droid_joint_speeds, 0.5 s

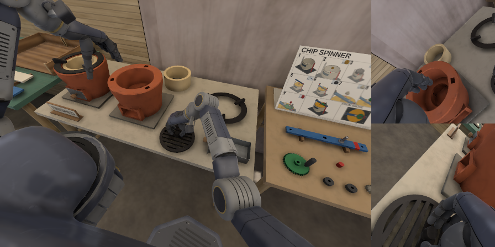R joints -47 60 14 36 20 -77 -63, 446 271 34, -1 0 -100, -16 99 0, 29, tips 15 26 124, 21 70 125, 4 70 125, -12 71 122, -28 72 109. L joints 93 88 -43 94 92 -100 1, 369 472 353, 0 0 -100, -100 0 0, 96, tips 15 12 123, 21 -106 124, 4 -106 125, -13 -107 122, -28 -104 102. Torso joints 465. Base. Camera 100 40 601, 56 30 -77, 47 -88 0

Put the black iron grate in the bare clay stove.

[0.00, -0.02, 0.00, -0.03, 0.01, 0.04, -0.02, 0.67, 0.000, 0.000, -0.001, 0.000, 0.003, 0.000, 0.000, 0.002, -0.001, 0.000, 0.000, 0.000, 0.000, 0.000, 0.000, 0.00, 0.00, 0.00, 0.00, 0.00, 0.00, 0.00, 0.00, 0.000, 0.000, 0.000, 0.000, 0.000, 0.000, 0.000, 0.000, 0.000, 0.000, 0.000, 0.000, 0.000, 0.000, 0.000, 0.000, 0.000, 0.000, 0.000]
